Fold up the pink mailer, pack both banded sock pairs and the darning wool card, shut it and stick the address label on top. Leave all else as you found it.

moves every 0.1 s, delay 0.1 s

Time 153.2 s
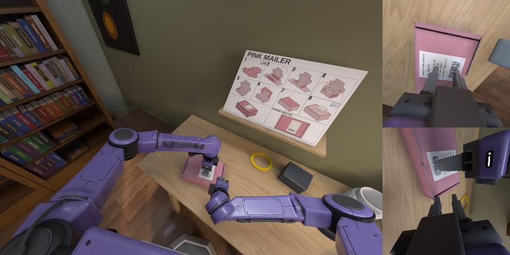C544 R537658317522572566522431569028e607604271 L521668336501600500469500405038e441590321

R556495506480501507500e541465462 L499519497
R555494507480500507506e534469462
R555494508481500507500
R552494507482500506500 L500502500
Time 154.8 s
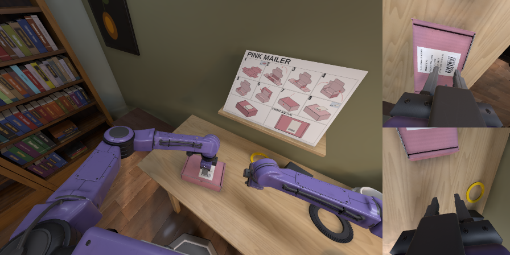C544 R568655320511594533529466589040e627586251 L518662335501600500469500405038e437587321

L442456517e445476492
L435462519e443481487
L431467520e441482482
L430469520e443485478
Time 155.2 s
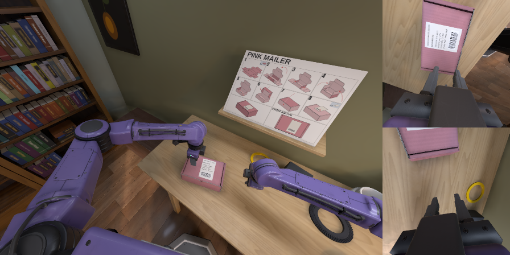C544 R568655320511594533529466589040e627587251 L501647340501600500469501405038e421579320

L430470520e448488475
L433471520e453491474
L450479514e466493479
hold
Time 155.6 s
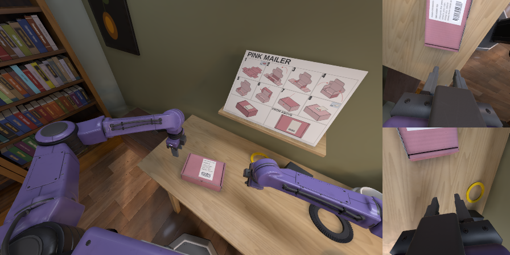C544 R569655320511594533529466589040e627587251 L480638347501600500469501405038e403575312

hold
hold
hold
hold
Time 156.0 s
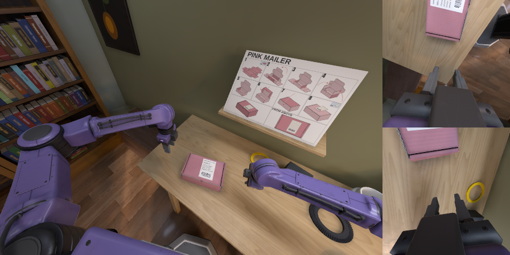C544 R568655320511594533529466589040e627586251 L473635349501600500469500405038e398574309

L499500500
hold
hold
hold
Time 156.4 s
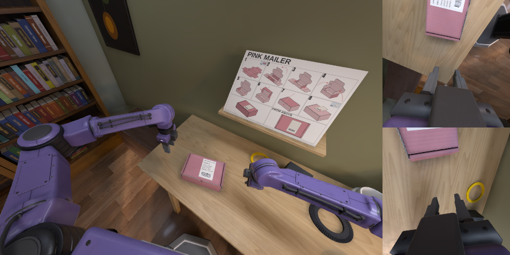C544 R569655320511594533529466589040e627586251 L472635349500600500469500405038e399573309

hold
hold
hold
hold
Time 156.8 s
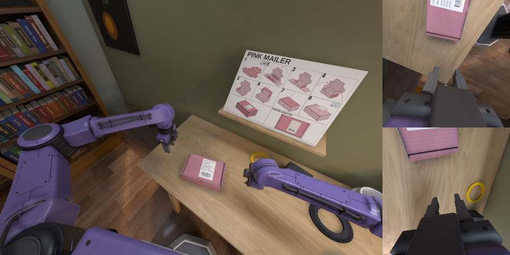C544 R568655320511594533529466589040e627586251 L472635349500600500469500405038e398573309

hold
hold
hold
hold
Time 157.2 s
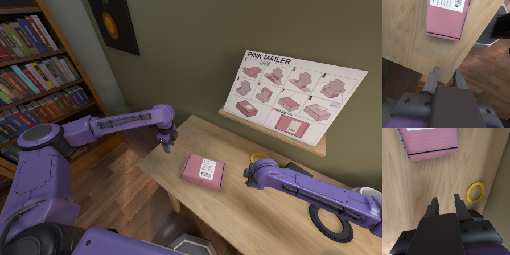C544 R568655320511594533529466589040e627586251 L472635349500600500469500405038e399573309

done
